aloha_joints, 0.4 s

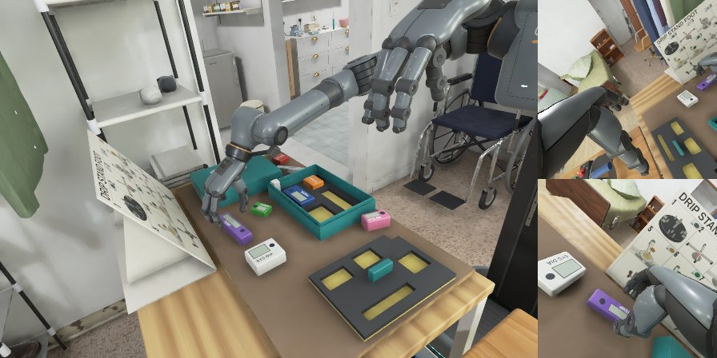R joints 56 48 -50 56 64 -48 12, 768 -353 889, 1 0 -100, 99 10 1, 52, tips 17 12 124, 27 81 125, 6 81 125, -13 40 67. L joints 104 47 -70 80 -102 83 -124, 607 -9 1187, 0 0 -100, -100 0 0, 96, tips 17 13 122, 29 -106 123, 6 -107 125, -18 -107 121. Torso joints 649. Camera 953 249 1330, -39 -77 -50, -85 51 -13
[1.816, 0.815, -1.228, 1.390, -1.786, 1.451, -2.161, 1.00, 0.017, 0.013, 0.122, 0.029, -0.106, 0.123, 0.006, -0.107, 0.125, -0.018, -0.107, 0.121, 0.970, 0.832, -0.866, 0.985, 1.117, -0.842, 0.205, 0.54, 0.017, 0.012, 0.124, 0.027, 0.081, 0.125, 0.006, 0.081, 0.125, -0.013, 0.040, 0.067, 0.649]

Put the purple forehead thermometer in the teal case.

[1.816, 0.815, -1.228, 1.389, -1.786, 1.450, -2.161, 1.00, 0.017, 0.013, 0.122, 0.029, -0.106, 0.123, 0.006, -0.107, 0.125, -0.018, -0.107, 0.121, 0.968, 0.812, -0.870, 0.958, 1.114, -0.833, 0.206, 0.44, 0.017, 0.017, 0.123, 0.027, 0.076, 0.125, 0.006, 0.076, 0.125, -0.013, 0.040, 0.067, 0.649]
